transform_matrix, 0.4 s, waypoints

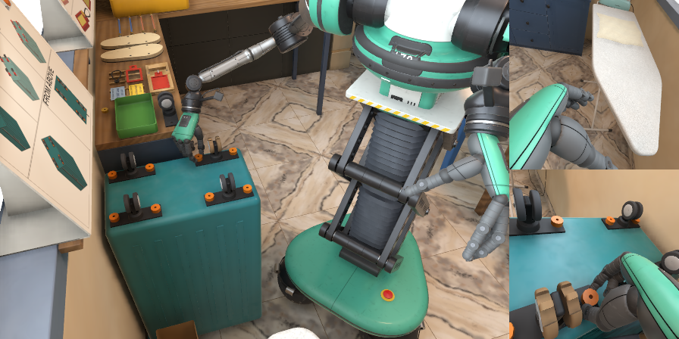R 289 -504 732, -3 24 -97, 99 14 0, 10, tips 15 29 124, 16 64 125, 6 44 72, -10 40 64, -21 39 57. L 483 211 1109, 59 -40 -70, -36 -91 21, 96, tips 15 12 123, 21 -106 124, 4 -106 125, -13 -107 122, -28 -104 102. Base. Camera 944 232 1568, -58 -45 -68, -60 80 -2
right matrix: -0.133 0.991 -0.033 0.289 0.960 0.137 0.243 -0.504 0.245 0.001 -0.969 0.732; gripper: 0.010; thumb: 0.015 0.029 0.124; index: 0.016 0.064 0.125; middle: 0.006 0.044 0.072; ring: -0.010 0.040 0.064; little: -0.021 0.039 0.057
left matrix: 0.721 -0.364 0.589 0.483 -0.134 -0.908 -0.397 0.211 0.680 0.207 -0.703 1.109; gripper: 0.096; thumb: 0.015 0.012 0.123; index: 0.021 -0.106 0.124; middle: 0.004 -0.106 0.125; ring: -0.013 -0.107 0.122; little: -0.028 -0.104 0.102
base: 0.000 0.000 0.000

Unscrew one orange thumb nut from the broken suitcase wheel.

right matrix: -0.770 0.606 -0.200 0.289 0.587 0.796 0.148 -0.502 0.249 -0.003 -0.968 0.731; gripper: 0.000; thumb: 0.016 0.043 0.120; index: 0.017 0.052 0.121; middle: 0.007 0.044 0.067; ring: -0.010 0.040 0.059; little: -0.020 0.040 0.054
left matrix: 0.721 -0.364 0.589 0.483 -0.134 -0.908 -0.397 0.211 0.679 0.207 -0.704 1.110
base: 0.000 0.000 0.001
